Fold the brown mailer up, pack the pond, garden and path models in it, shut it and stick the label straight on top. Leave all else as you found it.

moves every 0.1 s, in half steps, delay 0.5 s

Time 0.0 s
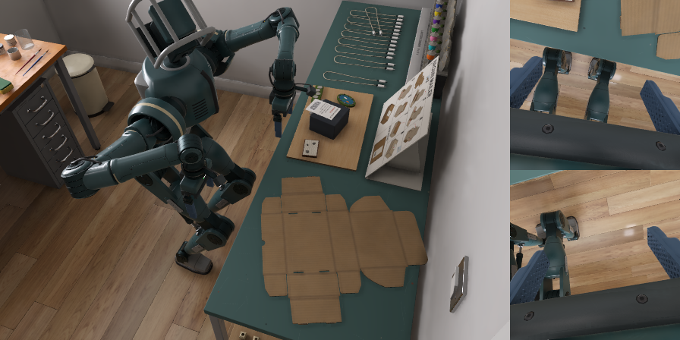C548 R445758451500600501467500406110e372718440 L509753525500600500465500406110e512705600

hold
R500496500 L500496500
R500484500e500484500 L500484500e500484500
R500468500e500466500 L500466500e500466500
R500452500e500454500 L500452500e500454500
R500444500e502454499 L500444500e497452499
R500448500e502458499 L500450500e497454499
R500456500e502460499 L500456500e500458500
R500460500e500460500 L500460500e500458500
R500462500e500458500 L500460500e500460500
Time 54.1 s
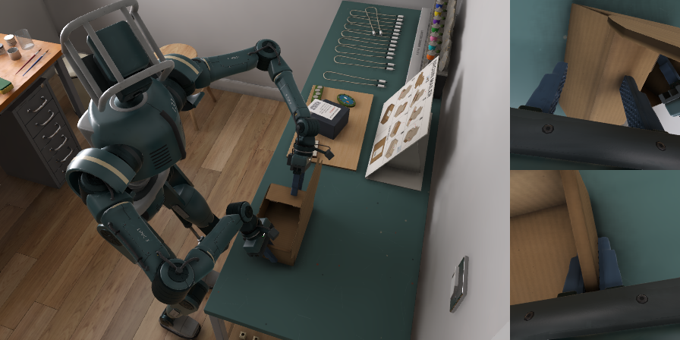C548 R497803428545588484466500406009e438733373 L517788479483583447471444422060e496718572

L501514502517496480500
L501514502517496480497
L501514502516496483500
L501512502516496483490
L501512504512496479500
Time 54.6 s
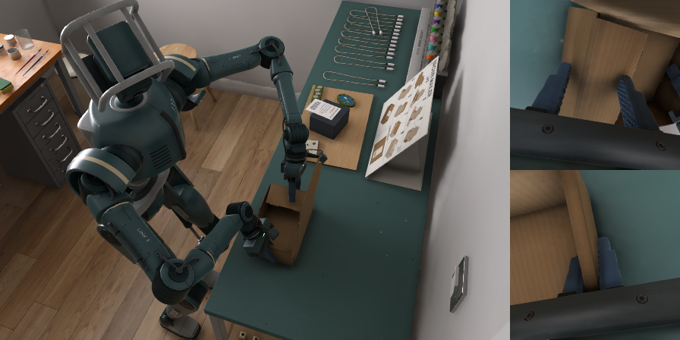C548 R497803428545588484466500406009e438734373 L516790476498591459468460414053e500711565

L500512500509498481500
L501514502507498481497
L501516502509498481506
L499526503511498476500
R504510499 L499532503512498471500
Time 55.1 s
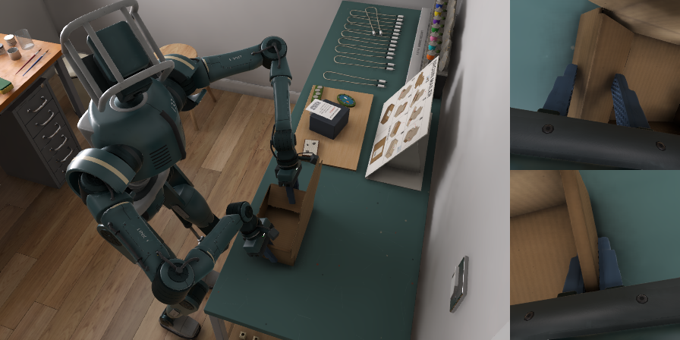C548 R497803428545588484466500406009e438734373 L516793477516595473467479408036e502707559

L501530502505500477494
L503522503500500485476
L507514510
L507510510500500500490
L505506509501502502490
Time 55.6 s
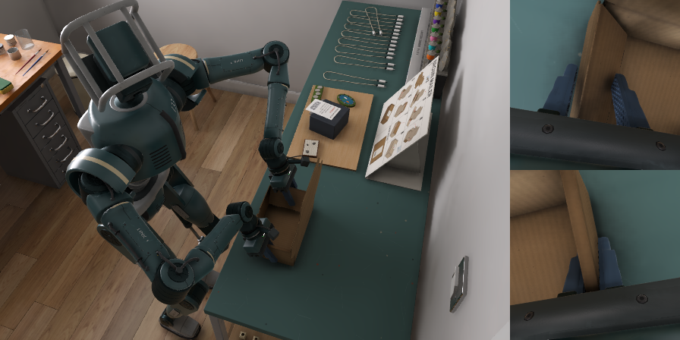C548 R497803428545588484466500406009e438734373 L516796477536591481466494406040e503709553

L505506511501500502490
L505508511502498499490
L504508505500498500492
L503508503501500502493e501498497
L503506503501500502493
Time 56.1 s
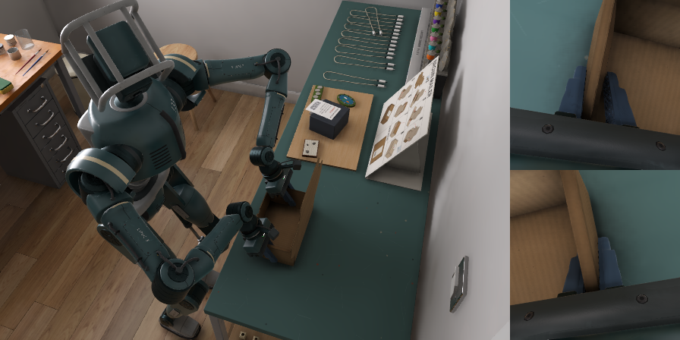C548 R497803428545588484466500406009e438734373 L516800479547586483466500406021e504713550

L503506501503500501494
L503506501503500501495
L503506501501500502495
L502506499501500502495
hold
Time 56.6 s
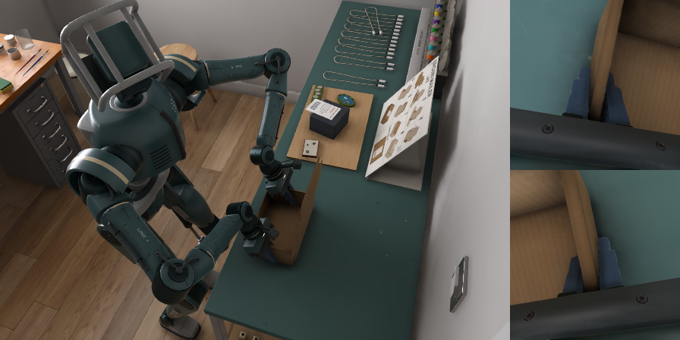C548 R497803428545588484466500406009e438734373 L517800480548586482466499406012e504713551

hold
L503512501501500502507
L503518503503500501500
L503526503
L504532505
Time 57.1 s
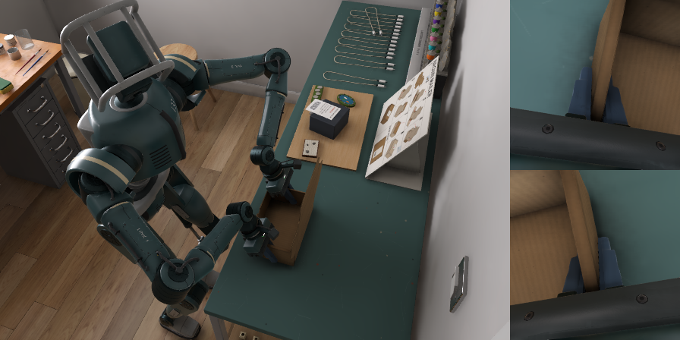C548 R497803428545588484466500406009e438734373 L517800480548586483466500406009e504713551

L504536505
L504542507
L504544507
L507542508
hold
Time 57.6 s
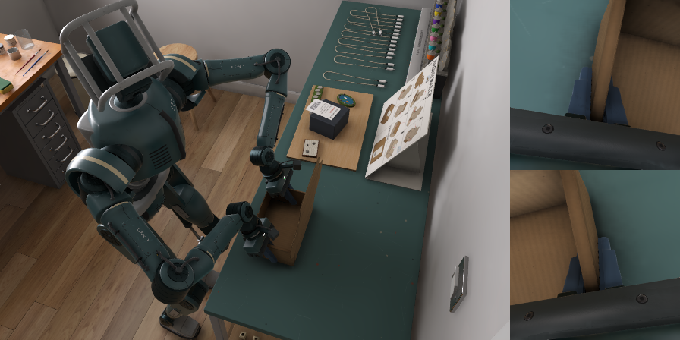C548 R497803428545588484466500406009e438734373 L517801480548586484466501406009e504713550

hold
R504504499 L507520502498500494504
R504500501 L506502498496500495500
L505498496
hold
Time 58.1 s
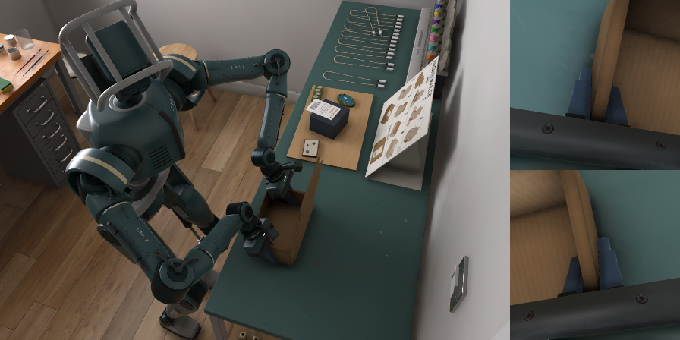C548 R497803428545588484466500406009e438734374 L517803480546588484466501406010e504714550

hold
hold
hold
hold
B500501500
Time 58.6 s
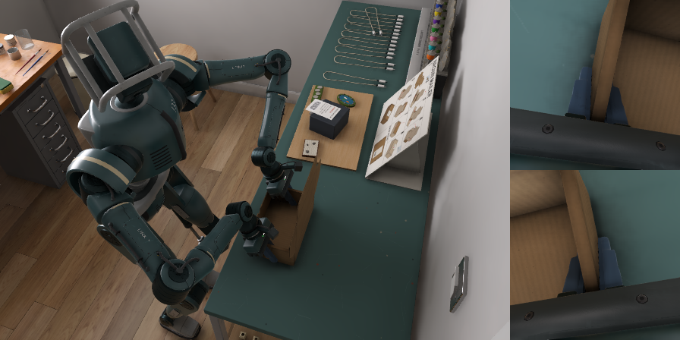C548 R498803428546587483466500406009e438734373 L517802480546587484466500406010e504714551

B500506500
B500512500
B500519500
B501524500
R503504503 L502502499 B501529500
B500533500
B500536501
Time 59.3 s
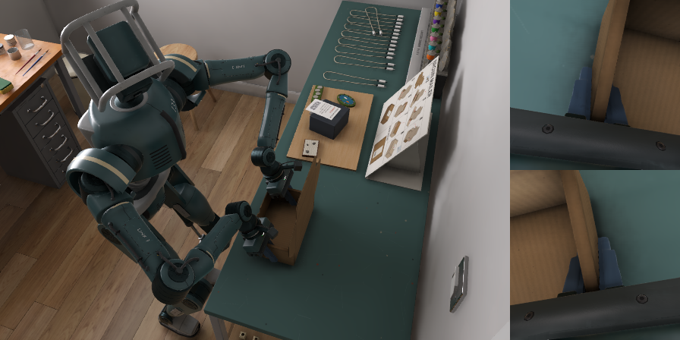C548 R498803428546587483466500406009e438734374 L517802481547587483466500406009e504714551

B500537501
B501536500
B501535500
B501534500
B500531500
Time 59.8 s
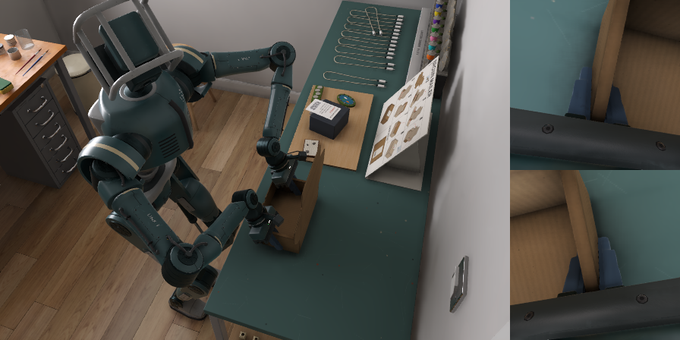C548 R503803440546587483466500406009e443734386 L522802493547587483466500406009e509714563

B500526500
B500520500
B500514500
B500508500
hold
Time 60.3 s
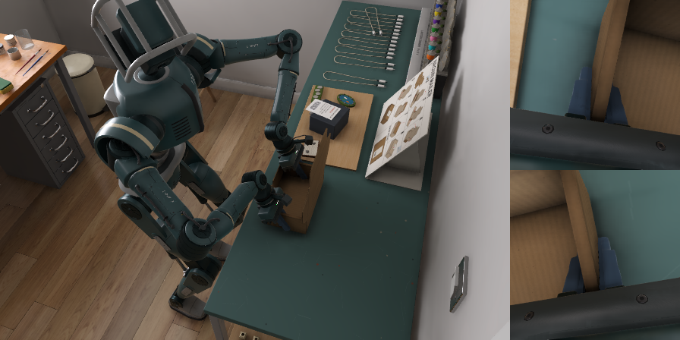C548 R510803458547587483466500406009e450734403 L529802510547587483466500406009e516714581

hold
hold
hold
R505498503500500500519 L504496501500500500519
R509488503499498498521 L506488500500498500521
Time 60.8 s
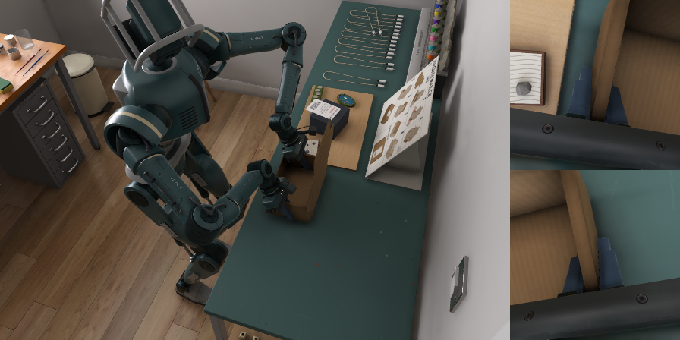C548 R513803467547587483466500406009e453734412 L532802519547587483466500406009e519714590

R509460501 L506458500
R503430501500500500500 L501430502498500501500
R494412502504502511500 L497412503503500510500
R484414501508500520470 L493414511506498519510
R464430473510500524500 L501430544505494515500
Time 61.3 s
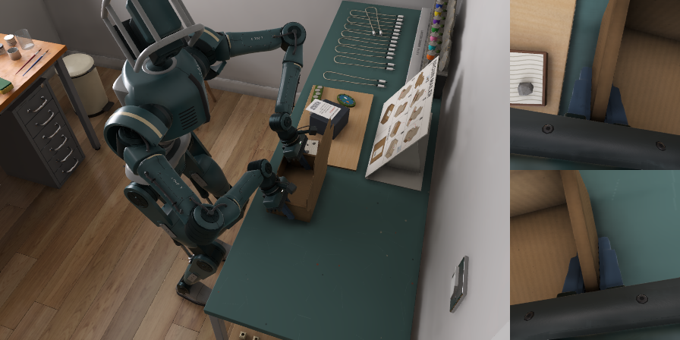C548 R513803467546587483466500406014e453733413 L532802520546587484466501406010e519713590

R442450441509500522500 L512450584500486508511
R430460423507500523500 L520474617498464507500e454488602
R427462422507500523500 L524490631495442510505
R429462422507500523500 L525500635493432513500e442528602
R433464427507500521500 L525502639495428512500e438538595
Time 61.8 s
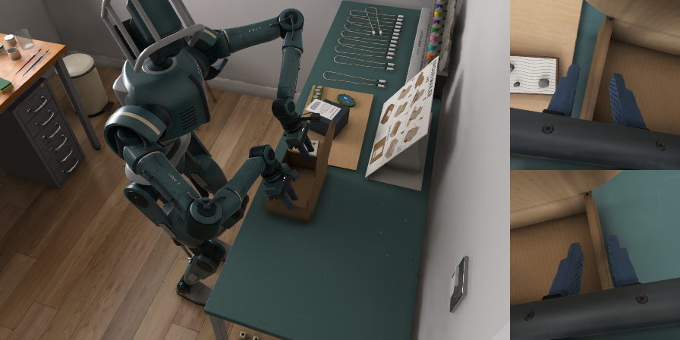C548 R513786468541590486467500406024e454724411 L532785521541590486467500406039e517702595

R457476455504500513500 L525502639495428512500e435530581
R482492483 L523502635495430512500
L523502635495430512500
R502502499 L522500636495430512500
L522500636495430512500
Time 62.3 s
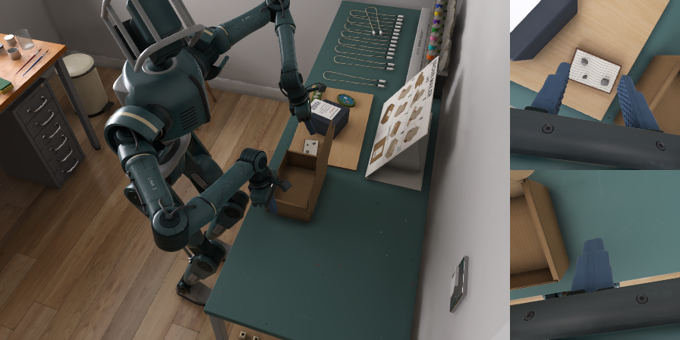C548 R496774450522597492467500406000e434716397 L537778549535593496503495400054e505701620

L521500634495430512500
L521506634495430512500
L519518626495434510500
L514556592498452507500
L509586556499474504500
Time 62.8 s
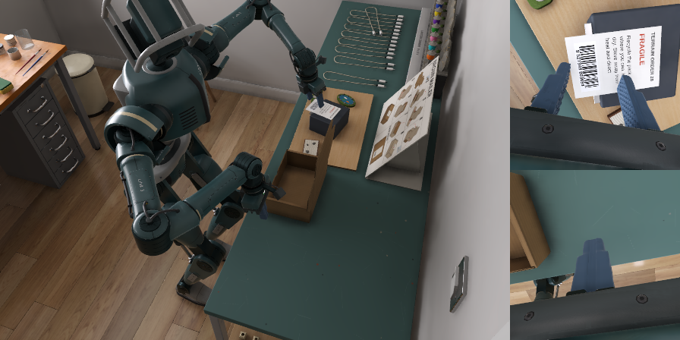C548 R490771444516598494467500406000e427714395 L542778585522597510562494422054e488708638

L505568524501490502500
L502528508
hold
hold
hold
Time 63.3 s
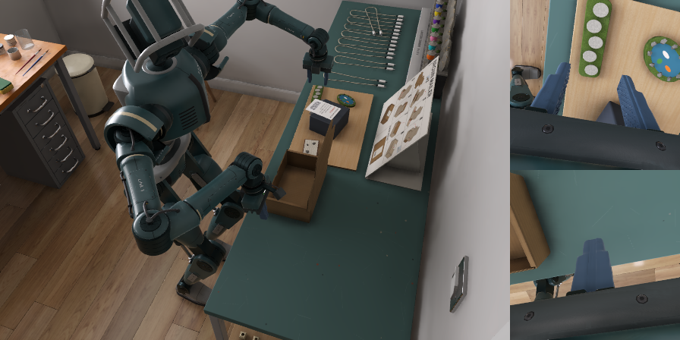C548 R490771444516598494467500406000e427714395 L547783616505599513595499469054e480712644

hold
R500498500 L499498498
R499498498
hold
hold
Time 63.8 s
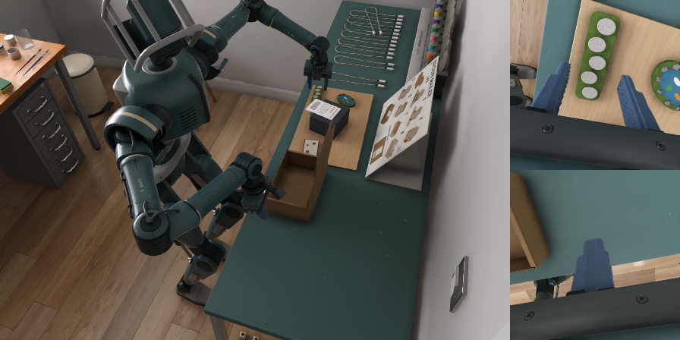C548 R490771444516598494467500406000e427714395 L548792619504599513596500473054e482713643

hold
L500520508500502500500
L502540514
L501548510500502500500
L501540504
L500528500
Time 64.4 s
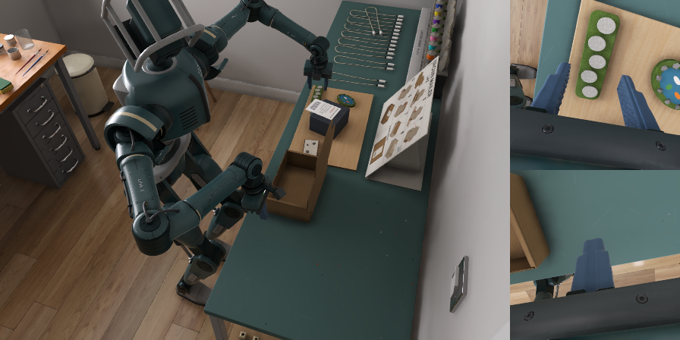C548 R490771444516598494467500406000e427714394 L548792619504599513596500473054e482713643

L500518500
L500510500
hold
hold
L499500498500500500496
